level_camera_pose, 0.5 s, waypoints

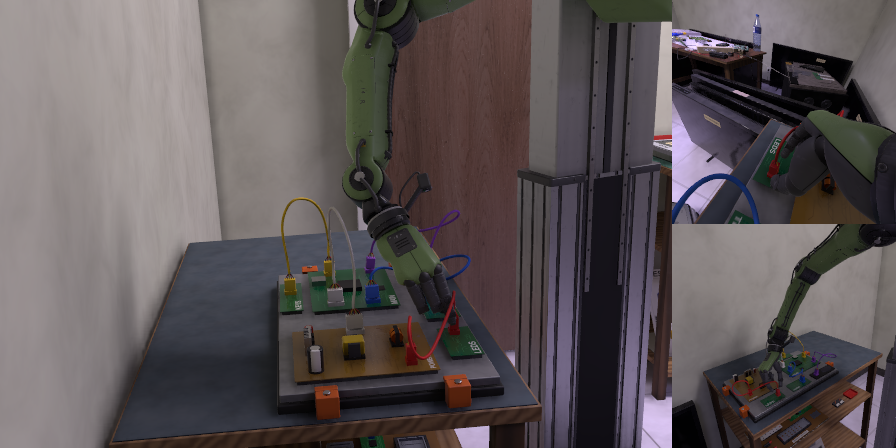R 139 420 998, 39 92 4, 13 -1 -99, 16, tips 15 25 125, 15 69 126, 7 44 74, -10 40 66. Base. Camera 1271, -1 27 96, 100 5 0
R535605499539592504513499401016t500500500i500500500m500500500r500500500 B500500500

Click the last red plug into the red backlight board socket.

R529591500545585527527516405016i500501500
